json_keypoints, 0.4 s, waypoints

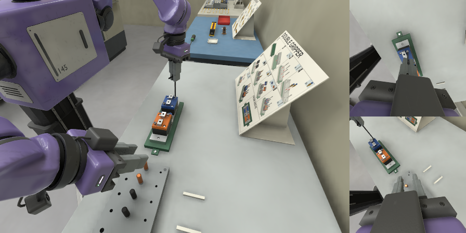R 449 -249 187, 33 63 -71, 88 -47 -1, 26. L 433 116 169, 1 0 -100, 88 -47 1, 4. Base. Camera 580 -408 471, -20 71 -68, 96 27 0
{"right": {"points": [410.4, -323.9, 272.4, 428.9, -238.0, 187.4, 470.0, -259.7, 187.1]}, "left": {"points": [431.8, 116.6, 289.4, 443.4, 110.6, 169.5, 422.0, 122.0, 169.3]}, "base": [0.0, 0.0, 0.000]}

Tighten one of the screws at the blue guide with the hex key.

{"right": {"points": [410.6, -323.7, 272.9, 429.1, -237.8, 187.9, 470.2, -259.6, 187.6]}, "left": {"points": [431.6, 116.5, 282.6, 441.4, 111.4, 162.7, 423.7, 120.8, 162.5]}, "base": [-0.7, 0.0, 0.001]}
